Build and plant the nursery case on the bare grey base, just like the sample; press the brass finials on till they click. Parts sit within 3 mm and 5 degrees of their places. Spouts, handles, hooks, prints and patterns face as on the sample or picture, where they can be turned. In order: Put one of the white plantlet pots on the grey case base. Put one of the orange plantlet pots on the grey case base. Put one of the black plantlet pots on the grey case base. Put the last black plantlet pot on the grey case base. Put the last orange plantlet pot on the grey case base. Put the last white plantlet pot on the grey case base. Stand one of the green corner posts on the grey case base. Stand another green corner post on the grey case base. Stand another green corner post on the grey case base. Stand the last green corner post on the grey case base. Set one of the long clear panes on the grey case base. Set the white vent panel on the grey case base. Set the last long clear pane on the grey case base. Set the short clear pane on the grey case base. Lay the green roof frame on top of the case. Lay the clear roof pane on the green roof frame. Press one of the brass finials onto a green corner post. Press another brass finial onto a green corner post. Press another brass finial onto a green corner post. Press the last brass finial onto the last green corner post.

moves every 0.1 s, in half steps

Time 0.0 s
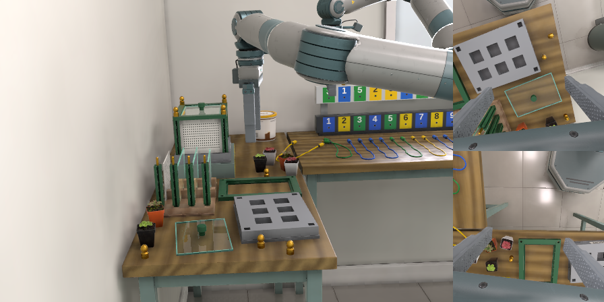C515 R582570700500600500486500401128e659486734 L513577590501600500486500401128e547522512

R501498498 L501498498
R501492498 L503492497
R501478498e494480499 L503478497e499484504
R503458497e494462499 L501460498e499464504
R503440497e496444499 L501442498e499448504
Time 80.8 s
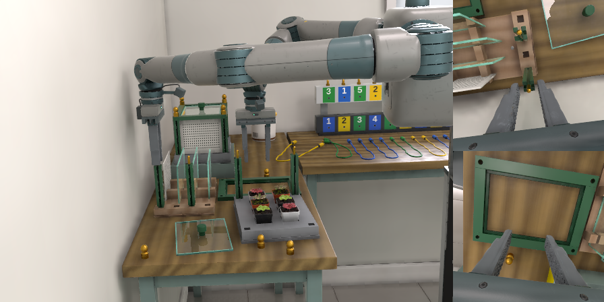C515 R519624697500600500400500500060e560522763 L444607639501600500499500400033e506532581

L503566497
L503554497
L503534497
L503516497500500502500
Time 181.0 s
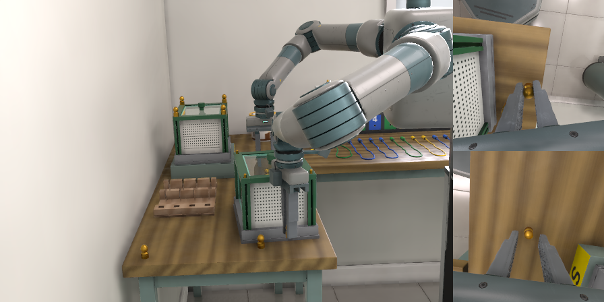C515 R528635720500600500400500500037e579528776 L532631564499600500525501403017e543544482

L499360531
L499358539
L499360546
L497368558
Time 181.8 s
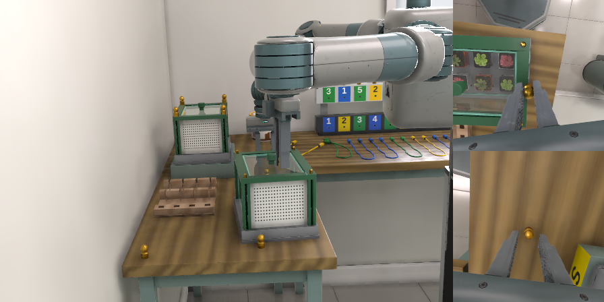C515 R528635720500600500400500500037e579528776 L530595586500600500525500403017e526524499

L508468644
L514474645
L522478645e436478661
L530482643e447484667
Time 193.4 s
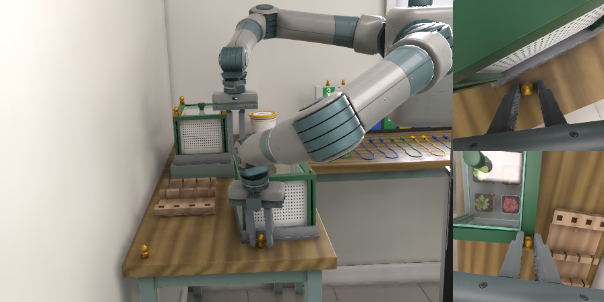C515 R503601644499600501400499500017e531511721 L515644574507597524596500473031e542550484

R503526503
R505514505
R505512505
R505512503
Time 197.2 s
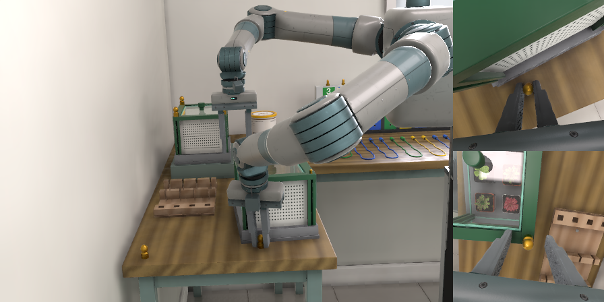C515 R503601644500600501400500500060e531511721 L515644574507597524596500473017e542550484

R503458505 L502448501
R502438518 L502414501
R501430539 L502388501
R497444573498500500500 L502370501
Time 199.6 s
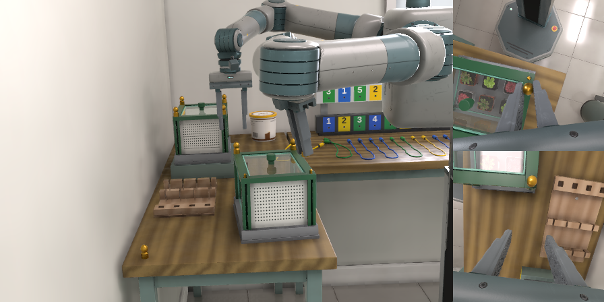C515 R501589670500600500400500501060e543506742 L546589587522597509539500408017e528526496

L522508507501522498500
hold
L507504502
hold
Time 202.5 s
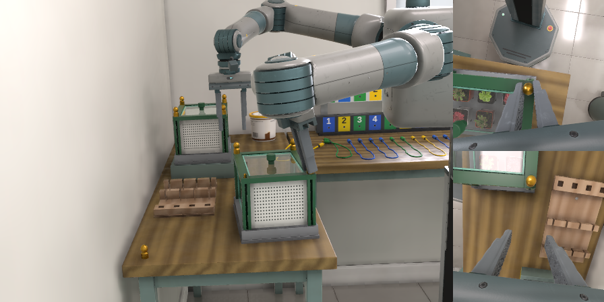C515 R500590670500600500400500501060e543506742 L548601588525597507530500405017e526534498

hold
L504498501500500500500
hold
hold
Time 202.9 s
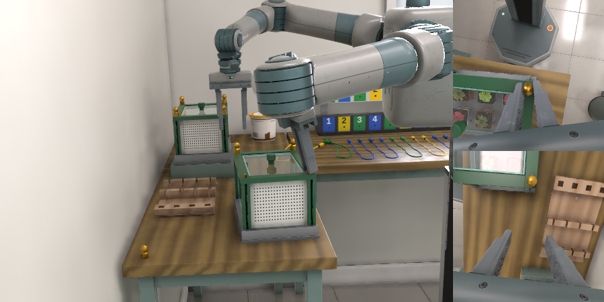C515 R500590670500600500400500501060e543506742 L549601588524597507530500405017e526534498

hold
L502498501500500500514
hold
hold
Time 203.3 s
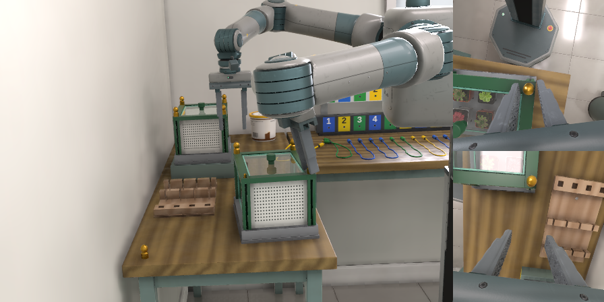C515 R501590670500600500400500501060e543506742 L549601588524597507530500405031e526534498

L502498500
L502498500
L502480500500500502500
L500458500
L479440497499500504500
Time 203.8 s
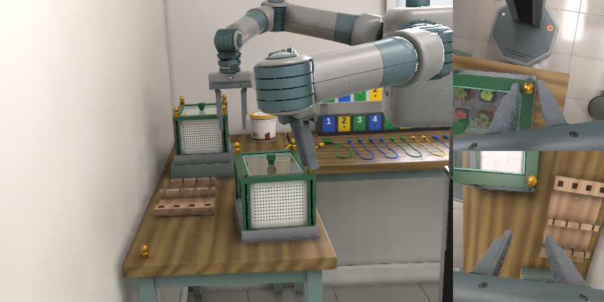C515 R500590670500600500400500501060e543506742 L549598588524597508530500405031e526533498

L451438491499500504500
L412458484498502507500
L381484477498502507500e511486487
L362506473498502509500
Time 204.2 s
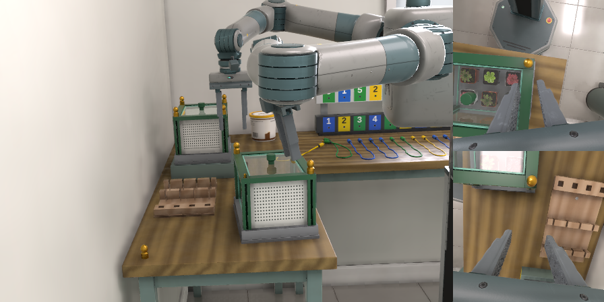C515 R501590670500600500400500501060e543506742 L535591585521598507529500404031e527528496

L353516471498502509500
L353522471496502511500
R504498501 L353526471496502511500
L355534471496502511500e486512520
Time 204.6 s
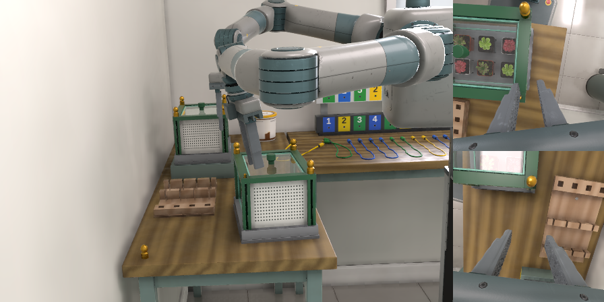C515 R501590670500600500400500501060e543506742 L511594580517598506528501404031e528529496

L356544473496502511500e484512520
L362558473497502513500
L366570474497502513500
L368576474497502513500
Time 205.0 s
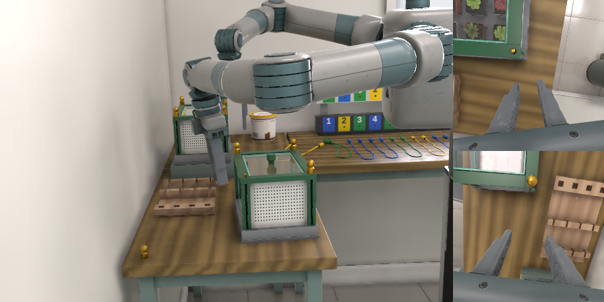C515 R501590670500600500400500501060e543506742 L489603576512599504527501404031e525532499

L371580475497502513500
L371580475497502513500
L373582477497502513500
L373582477495502512500
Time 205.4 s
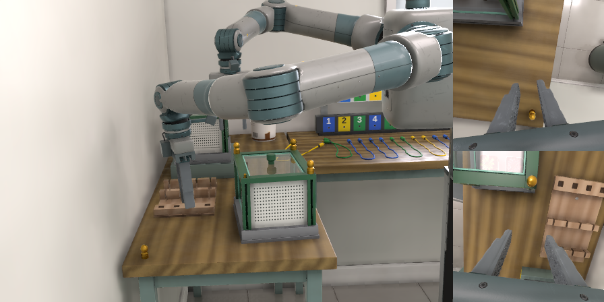C515 R501590670500600500400500501060e543506742 L469616571507600503526501404031e522538505

L373582477495502512500
L377580478496502511500
L386576480496502511500
L410568485
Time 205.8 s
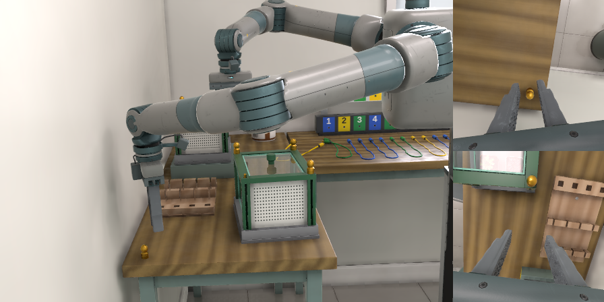C515 R501590670500600500400500501060e543506742 L449629567503600501526500403031e517544516

L436558489498500509500
L464540494
hold
hold
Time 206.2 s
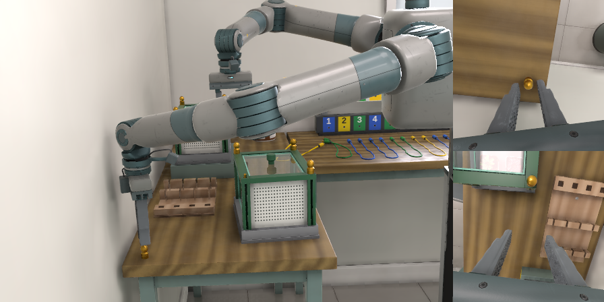C515 R501590670500600500400500501060e543506742 L443635566500600500526500403031e514548522

hold
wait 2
L502498500
L502506500
L502526500
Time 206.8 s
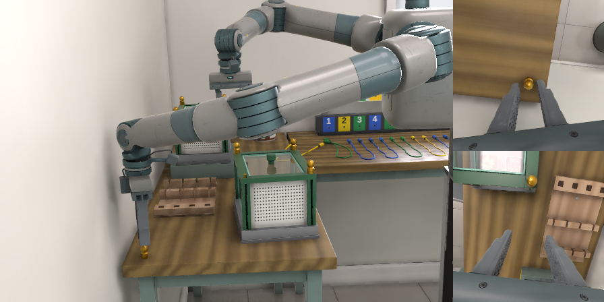C515 R501590670500600500400500501060e543506742 L443635566499600500526500403031e515548522

L500544500498502500500
L500554502
L500548500
L502530500500500500500
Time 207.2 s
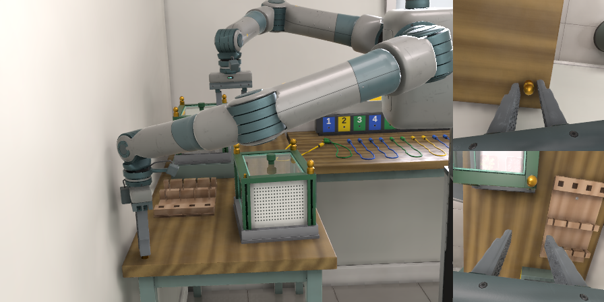C515 R501590670500600500400500501060e543506742 L442643566499600500525500403031e514552525

hold
L502502501
hold
hold
hold
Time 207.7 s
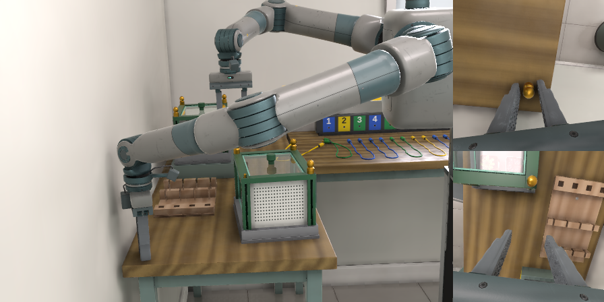C515 R501590670500600500400500501060e543506742 L442645566500600500525500403031e514553525

L502498501500500500469
hold
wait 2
L504496499
L506478501
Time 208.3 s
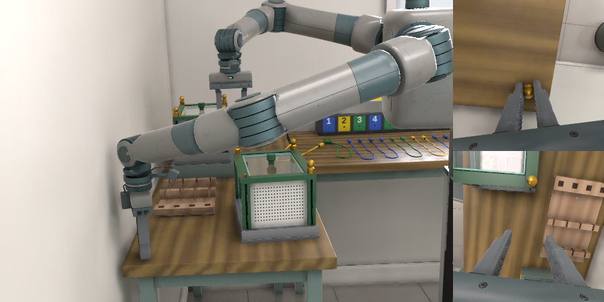C515 R501590670500600500400500501060e543506742 L442645566500600500525500403017e514553525

L511456502
L533430509
L561416516e509448453
L590408522e520446436
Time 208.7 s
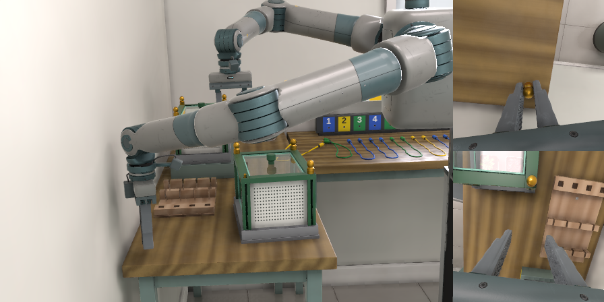C515 R501590670500600500400500501060e543506742 L446637567499600500525500403017e515549520

L605406528
L616408530
L619410531
L619410531
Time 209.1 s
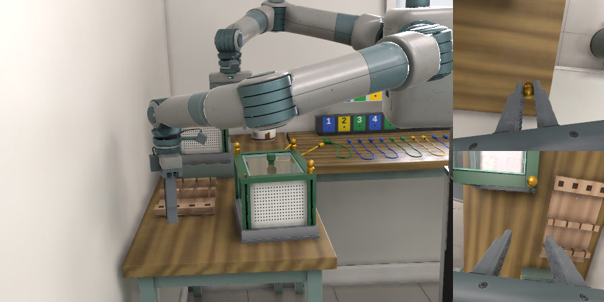C515 R501590670500600500400500501060e543506742 L460624571498600500525500403017e520540509

L619410531
L619408531
L619408531500498498500
L619408531
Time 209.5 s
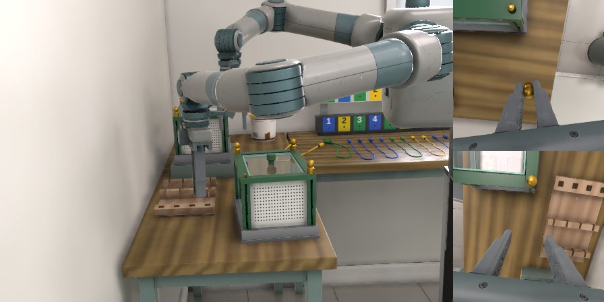C515 R501590670500600500400500501060e543506742 L478610576499600500525500403017e523534503

L619410531e504454491
L614414530
L607422528
L590442524
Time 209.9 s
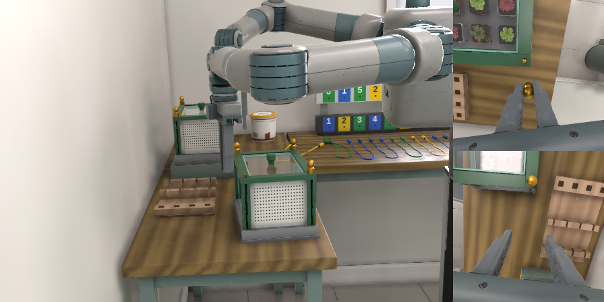C515 R501590670500600500400500501060e543506742 L498595582498600500526500403017e524527501

L570466518
L546486512
L524496507
hold
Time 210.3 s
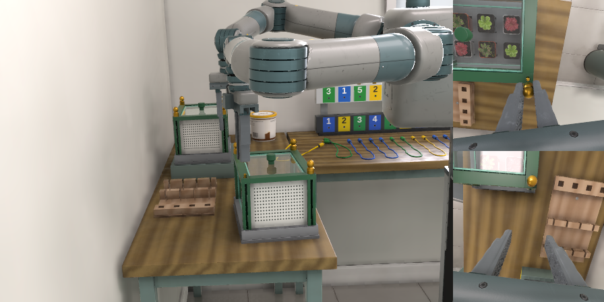C515 R501590670500600500400500501060e543506742 L506591584499600499526500403017e524525502

hold
hold
L505516503
L505532503
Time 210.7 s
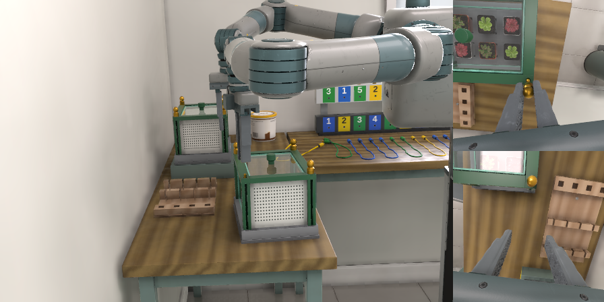C515 R501590670500600500400500501060e543506742 L507592585500600499526500403017e524525502

L503546503
L502544501
L502540501
L502532500502500501500
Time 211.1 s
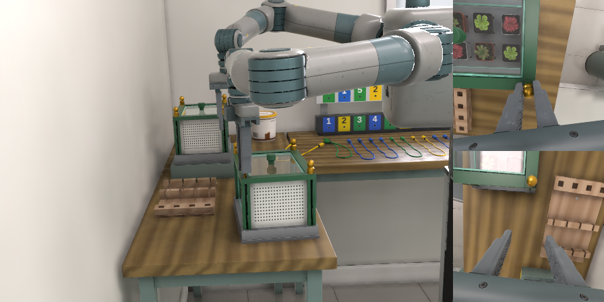C515 R501590670500600500400500501060e543506742 L507599585500600499526500403017e523530502

L502530500
L502532500
L502532501
L504540501
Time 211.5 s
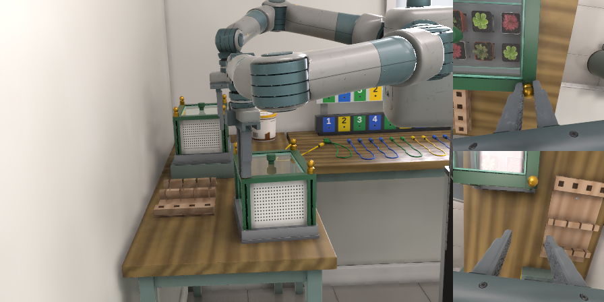C515 R501589670500600500400500501060e543506742 L507601585498600500526501403017e524532501

L504542501
L504540499
L504524499
L503512497e499500504
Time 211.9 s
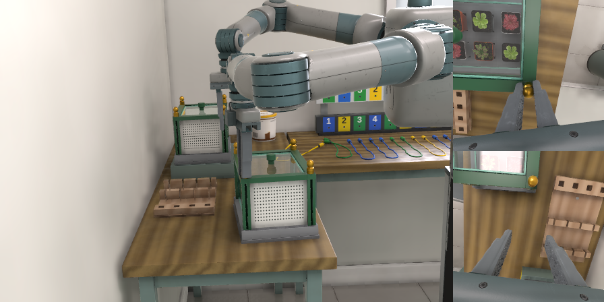C515 R501590670500600500400500501060e543506742 L507602585498600500526501403017e524532502

L503508497
hold
hold
hold
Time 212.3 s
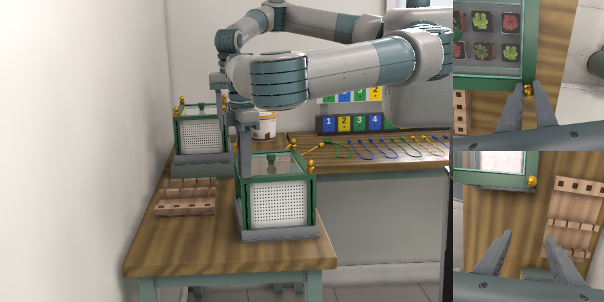C515 R501590670500600500400500501060e543506742 L507602585499600500526501403017e524531501

hold
hold
L502498500500500500500
hold
hold
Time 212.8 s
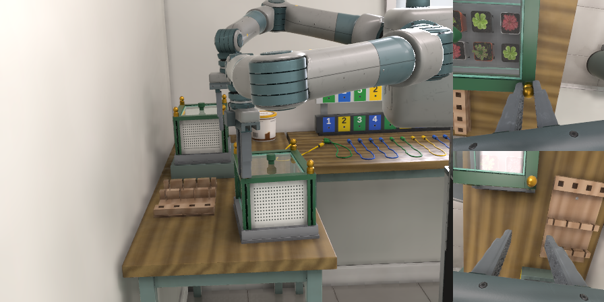C515 R501590670500600500400500501060e543506742 L507602585499600500526500403017e524531501

hold
hold
hold
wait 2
L502498501500500500540
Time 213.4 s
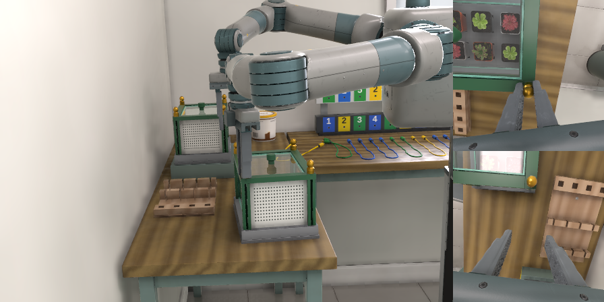C515 R501590670500600500400500501060e543506742 L507602585499600500526500403017e524531501

L502498501500500500540
L502498501500500500522
hold
L502492500
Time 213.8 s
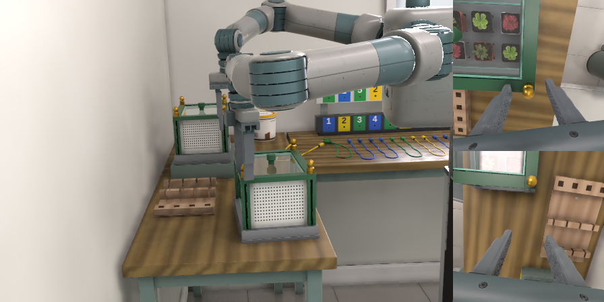C515 R501590670500600500400500501060e543506742 L507602585499600500526500403060e524531501

L504470501
L503446495
L505430470
L506432439500500498500
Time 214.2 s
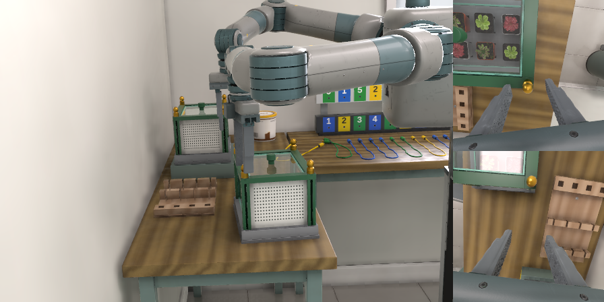C515 R501590670500600500400500501060e543506742 L507595584499600500526501403060e524528500

L506450406
L507472391
L506488398498500499500
L506496421
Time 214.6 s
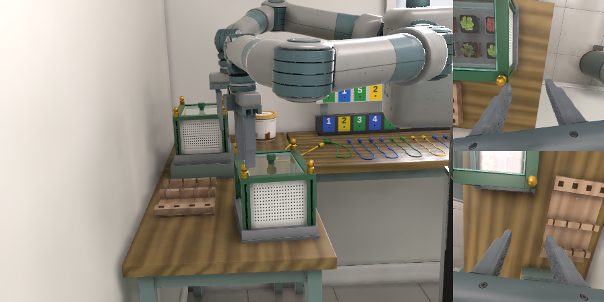C515 R501590670500600500400500501060e543506742 L508589568500600500526500403060e535526488

L503498454
hold
hold
hold
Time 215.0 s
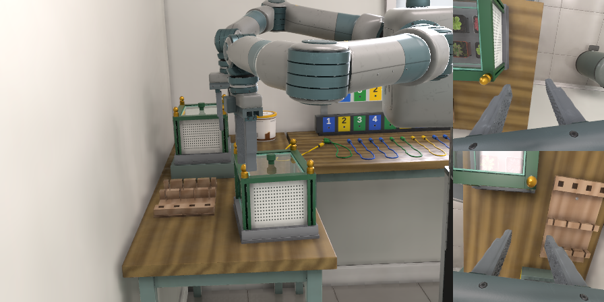C515 R501590670500600500400500501060e543506742 L508589563500600500525500403060e539526484

hold
hold
hold
hold
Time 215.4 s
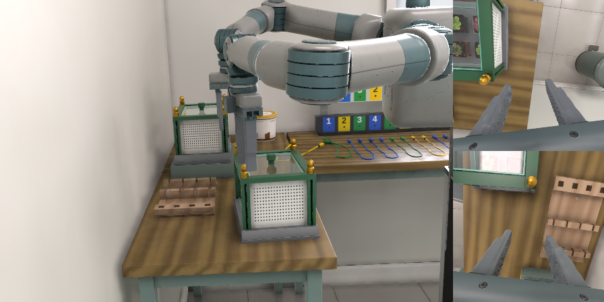C515 R501590670500600500400500501060e543506742 L508589563500600499526499403060e539526484

hold
hold
hold
hold
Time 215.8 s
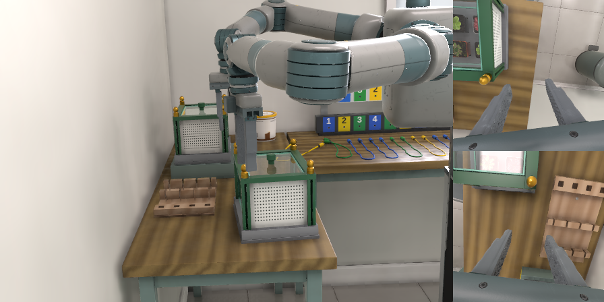C515 R501590670500600500400500501060e543506742 L508589563500600499526499403060e539526484

done
